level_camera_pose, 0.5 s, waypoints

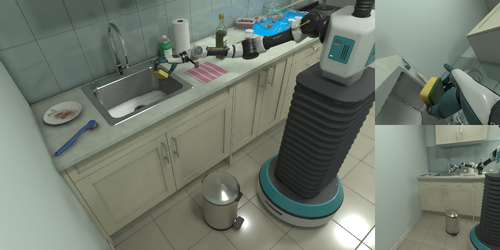R -204 678 1235, -72 67 -20, -58 -73 -36, 83, tips 19 14 125, 27 145 96, 4 78 126, -12 76 122, -28 99 105. Camera 1709, -5 66 75, 100 8 0
R449669559428567480442427464083t500500500i500500500m500500500r500500500l500500500

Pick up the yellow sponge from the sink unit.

R447671515418545464453412496067t499504499i500501499m500497499r500499500
